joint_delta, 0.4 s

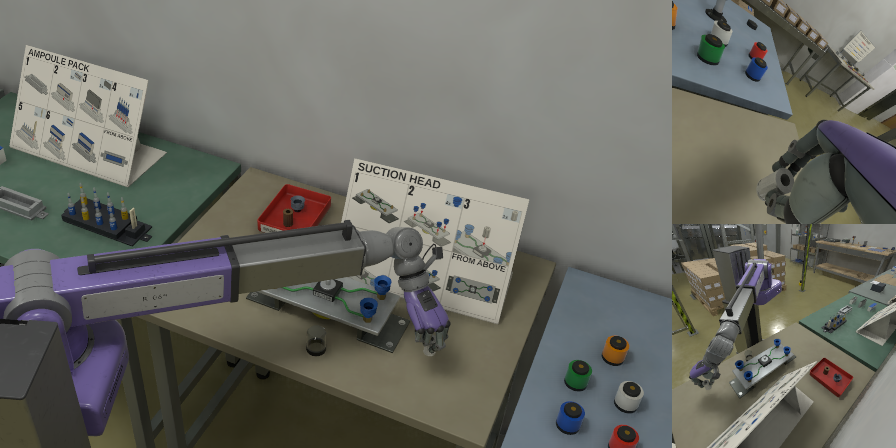R joints 67 86 238 -37 -79 83, 251 -736 86, 0 0 -100, -81 -58 0, 19, tips 16 30 122, 24 64 123, 7 64 123, -8 30 72, -16 32 63. Torso joints 694. Camera -946 -579 1392, 77 4 -64, 7 -100 3

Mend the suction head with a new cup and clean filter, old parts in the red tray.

R454555453506457465485t501514496i499494499m499492497r500499494l500500495
